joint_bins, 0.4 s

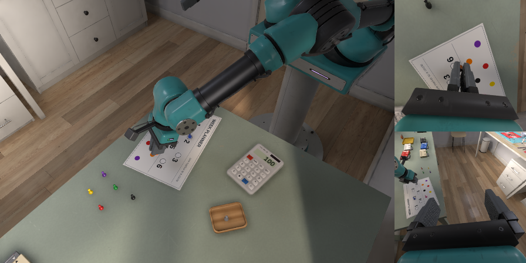R joints -10 8 141 33 -46 130, 501 -287 296, 93 -13 -34, -6 -98 20, 94. L joints -9 69 53 154 -41 8, 837 -7 59, 36 -10 -93, -26 -97 0, 6. Camera 1040 419 710, -40 -47 -79, -73 68 -4

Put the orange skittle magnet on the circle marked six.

128 128 128 128 128 128 255 131 125 134 125 133 133 20
